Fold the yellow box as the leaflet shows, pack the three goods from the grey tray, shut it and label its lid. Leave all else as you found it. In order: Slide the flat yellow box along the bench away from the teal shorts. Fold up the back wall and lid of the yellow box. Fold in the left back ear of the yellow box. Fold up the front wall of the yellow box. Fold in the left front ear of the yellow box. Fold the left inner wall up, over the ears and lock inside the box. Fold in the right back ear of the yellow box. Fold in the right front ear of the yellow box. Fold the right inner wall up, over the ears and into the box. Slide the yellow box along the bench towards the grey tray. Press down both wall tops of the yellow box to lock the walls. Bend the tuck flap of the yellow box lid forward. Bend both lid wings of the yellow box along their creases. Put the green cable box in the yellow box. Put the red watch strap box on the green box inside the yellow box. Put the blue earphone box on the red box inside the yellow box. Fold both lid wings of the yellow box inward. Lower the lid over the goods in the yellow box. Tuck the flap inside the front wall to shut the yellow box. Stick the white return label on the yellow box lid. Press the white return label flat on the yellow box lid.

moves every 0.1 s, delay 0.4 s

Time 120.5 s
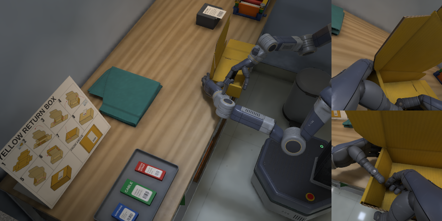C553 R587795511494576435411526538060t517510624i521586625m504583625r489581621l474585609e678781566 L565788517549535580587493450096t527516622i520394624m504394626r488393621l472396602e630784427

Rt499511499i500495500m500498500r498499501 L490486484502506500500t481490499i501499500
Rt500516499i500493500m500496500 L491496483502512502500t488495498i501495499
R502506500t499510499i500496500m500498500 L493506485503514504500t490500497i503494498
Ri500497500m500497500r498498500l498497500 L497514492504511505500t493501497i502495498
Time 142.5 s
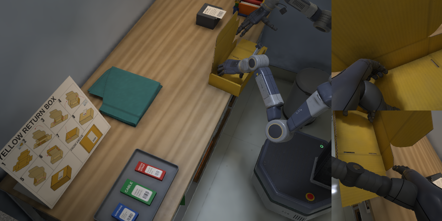C553 R623786599514599504404514475096t622501531i525636605m504653602r484637605l467614595e707767596 L583794533512595529588503453081t515502624i521405626m504405625r487404622l472405607e617777434

R499505477500498501500
R507506478499494503500 L502513500
R512506481498491506500e518514491 Lt499501500r498497500
R511504480497489507500i500499500 Lm500499500
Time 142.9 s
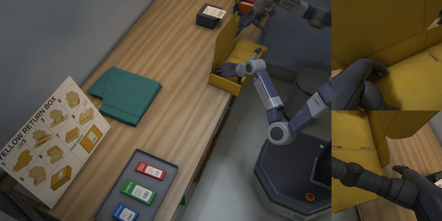C553 R614793603521598505405521477096t622501531i525636605m504653602r484637605l467614595e698764597 L582799533512595529585505448081t515502624i521405626m504405625r488406621l472405607e619778432

R508504477498489506500
R507503474499492504500i501500500 Lr497496501
R507501472499495501500i503501499
R502501472499496500500i505499501 Lt498501500
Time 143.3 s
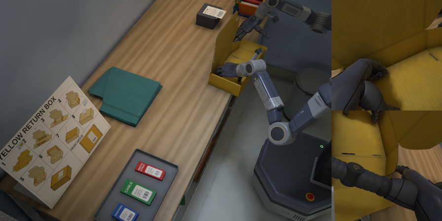C553 R616795594515599505406516470096t622501531i525636605m504653602r484637605l467614595e702769594 L582799533512595528585505447081t516501624i521405626m504405625r489406621l472405607e619777432

R493501473500496500500i505500501 Lr497495501
R483500475500496500500i500501500m504501499
R475500479i498501499m505502498 Lr496495500
R471500483500498500500i497500500m504502499e475489506
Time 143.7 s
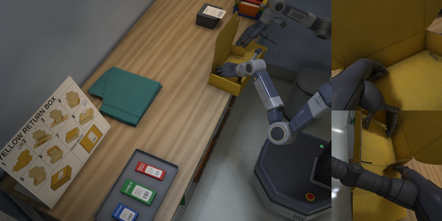C553 R619797583508600504410509458096t622501531i524636605m504653602r484637605l467614595e707775589 L582799533512595528585505447081t516501624i521405626m504405625r489406621l472405607e618777432

R472500486i498501499e476489506 Lr496494500
R483499492i499504496m498500500r499501499
R497499500i500504496r497504496l496504497
R517500512500501500500i500502498m497499500r495506494l493503497 Lt497504499
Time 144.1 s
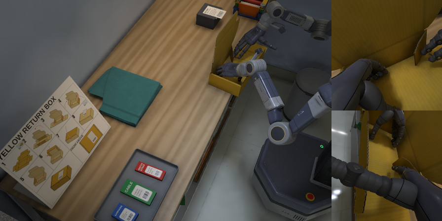C553 R613797572508600505412509454096t622501531i527637605m506653603r484637605l467614595e700775588 L582799533512595528585505448081t515501625i521405626m504405625r488406622l472405607e618777432

R535500524500503500500r493507492l492503497
R538500531m499500500l498500500
R534500534r499500500l504499501 Lt497504499
R536500532500497499500r503497504l506498502e530502498 L502513499499501497500t497505499r498495500
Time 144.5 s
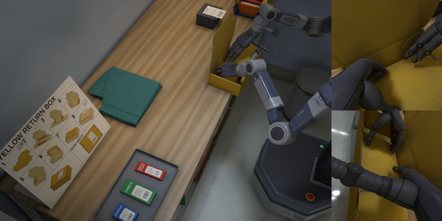C553 R606797568508600505412509453096t622501531i525636605m507654602r486635607l468613596e694772590 L582799533512595528585505448080t516500625i521405626m504405625r487404621l472405607e618777432

R537500526500494499500r504496505e528501498 Lt496505499
R524500515r504497504e517501498 Lt496506499
Rr502498502
R500500499500499499500
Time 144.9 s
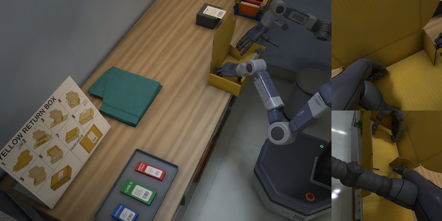C553 R621797581507600505411509455096t622501531i525636605m505654601r479642599l462616593e708776588 L582799533512595528585505448080t516500625i521405626m504405625r487404621l472405607e618778432

R499500499
R499500500500500500500 Lr498495501
R502500501 Lt497502499
R519499507500499500500
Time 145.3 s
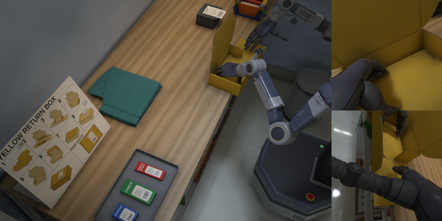C553 R632797588507600505414509450096t622501531i525636605m504654602r483638605l467615594e716776587 L582799533512595528585505447082t515502624i521405626m504405625r487404621l472405607e618777432

R537498512500498500500 Lt497500500
R543498508500498500500
R542500500500497499500 Lt497499500
R537503487500497499500e522511474 Lt498499500r498496500
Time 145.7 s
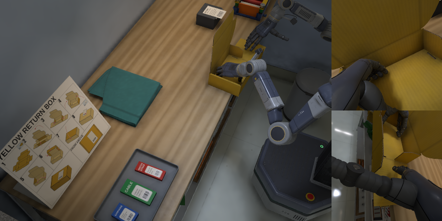C553 R632797588507600505414509449096t622501531i525636605m504654602r484637605l467615594e716776587 L582799532511595528585505447084t515504624i521405626m504405625r487404622l472405607e619777432

R529505476500497499500 Lt498499500
R515504472 Lt498498500
R502503471
R491503471499499499500 Lt498498500
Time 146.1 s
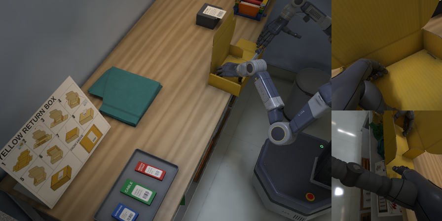C553 R650796591507600505416509446096t622501531i525636605m504654602r484637605l467615594e727780579 L583799532511595528585505447084t514504624i521405626m504405625r487403622l472405607e619778432

R484502474 Lr498497500
R481501485 Lt498497501
R479499497500499500500 Lt499497501r499498500
R475498511500496500500 Lt499496501
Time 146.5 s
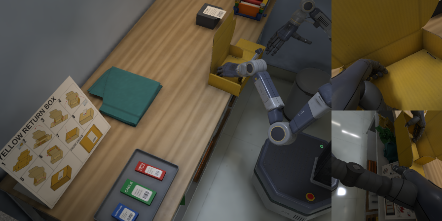C553 R658798580507600506417509444096t622501531i525636605m504654602r484637605l467615594e730786566 L583799532512595528585505447083t514503624i521405626m504405625r487403622l472405607e619778432

R471497521500492500500
R466498521500487501500r498501499 Lr498499500
R463500515500485501500 Lr498499501
R462500505500484500500m494502498e468478530 Lt499496500
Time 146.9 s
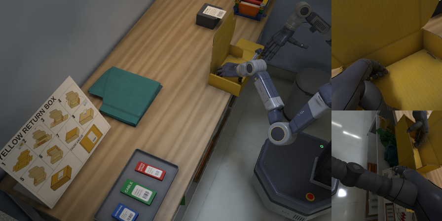C553 R650798573508600506418509443096t622501531i525636605m504654602r484637605l467615594e726786569 L583799532512595528585505447083t514503624i521405626m504405625r487403621l472405607e618777432

R464500495500484500500m493503496r501500500e467480523 Lt499495500r498500501
R468500488500485501500m493504495e468485514
R472500482500486501500m496504495e470489507 Lt499494501
R480500476500490500500m502503496e477494502
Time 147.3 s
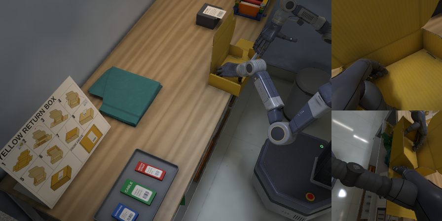C553 R638797580506600506428509431096t622501531i525636605m507652603r483637605l467615594e715777586 L583799532512595528585505447083t515503624i521405626m504404625r487403621l472405607e618777432

R488500474500494500500i501504496m506500500e485498498 Lt499493501
R494500483i502505495m505500501
R500500496i503505495m503502497 Lt499492501m500501500r499500501
R509501515500504500500i503504495m501502497
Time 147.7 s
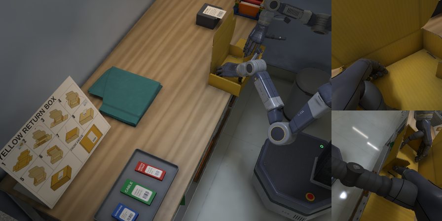C553 R623797577505600508447509416096t622501531i525636605m499655600r484638605l467615594e701769594 L582799532512595528585505447084t515504624i521405626m504404625r487403621l472405607e618777432

R517501529500508500500i503504495m500498502 Lt499492501r498501502
R525501528500512501500i502504495 Lt498491501
R532501520500515500500
R537502512499517500500m500499501 Lr498501501
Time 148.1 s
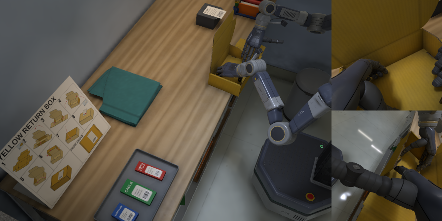C553 R618797569504600508453509412096t622501531i525640602m504656600r484638605l467615594e697769593 L582799532512595528585505447084t515504624i521405626m504404625r488403621l472405607e619777432

R540503507499517501500i501502497e541520474 Lt499491501m500499500
R542504504498516501500 Lt499492501
R543504502498516501500
R543505503498514502500 Lt499495501r498502501
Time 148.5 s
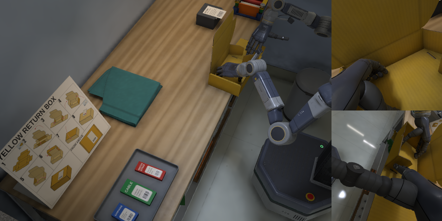C553 R629797580505600507439509421096t622501531i528642599m504654601r484638605l467615594e709773590 L582799532512595528585505447082t515502624i521405626m504405625r488403622l472405607e619777432

R543507505498511502500 Lt498497501
R543509508499509501500 Lt498498500
R542510510499506501500e483516449 Lt498499500
R527508506499503500500e476512465 Lt498500500
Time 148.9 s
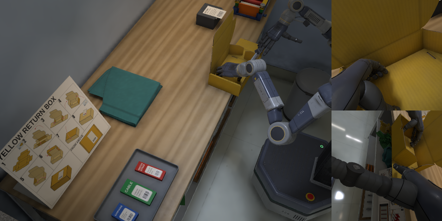C553 R648799582503600503420505440096t622501531i528642599m504653602r484638605l467615594e726783574 L582799532512595528585505447078t515498625i521405626m504404625r487403622l472405607e618777432

R509504500 Lt498501500
Lt498502500
Lt498502499r499502500
Lt498503499
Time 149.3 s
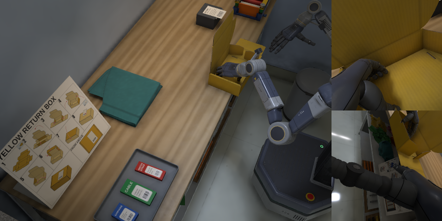C553 R667802585499600502412500452096t622501531i528642599m504653602r484638605l467615594e727791550 L582799532512595528585505447077t515497625i521405626m504404625r487403622l472405607e618777432

L503513500t497504499
R499501500
Lt497504499
R499501500 Lt497505499r498502501
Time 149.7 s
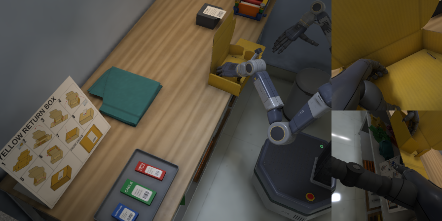C553 R669803585500600501412500453096t622501531i528642599m504653602r484638605l467615594e724792547 L582799532512595528585505447078t515498625i521405626m504404625r487404622l472405607e618777432

Lr498502502
Lt497505499
Lt497506499
R492496503500501500500 Lr498501501
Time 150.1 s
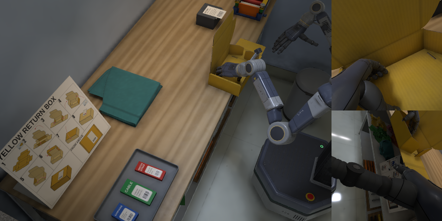C553 R669803586500600501412501453096t622501531i528642599m504653602r484638605l467615594e724792548 L582799533513595528585504447079t516499625i521405626m504404625r488404621l472405607e618777432

R474488508501502498500 Lt497507499
R461481511502503496500
R456479511502504497500
R454482510501504498500 Lt497507499r499500501
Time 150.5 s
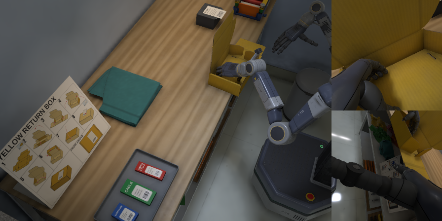C553 R669803586500600501412501453096t622501531i528642599m504653602r484638605l467615594e724792547 L582799533512595528585505447079t515499624i521405626m504404625r487405622l472405607e618777432

R453488509501503498500
R452493508502502498500 Lt497505499
R451497508502502498500
R451500507501503498500e469480527 Lt497502499
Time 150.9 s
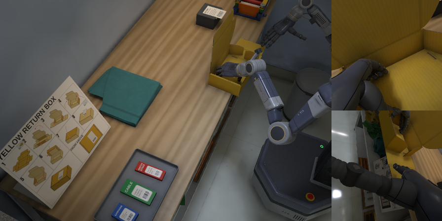C553 R652795590506600503410506457096t622501531i528642599m504653602r484638605l467615594e726786568 L582799533512595528585505447082t515502624i521405626m504404625r487405621l472405607e618777432

R452503505501502499500
R461506498501501499500 Lt498500500
R476510488501499500500 Lt498499500r498500501
R490512480500497502500 Lt499498501r498499501
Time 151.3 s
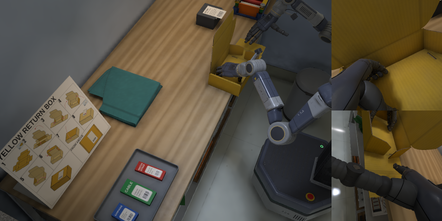C553 R631793594510599504409511460096t622501531i528642599m504653602r484638605l467615594e714777586 L582799533511595528585505447085t514505624i521405626m504404625r488405621l472405607e618777432

R501508476499495503500 Lt499497501
R505504473499495503500 Lt499497501
R502502473500496502500 Lt500498501
R493502474500496500500 Lt501493501i500503500m500502500r499500500
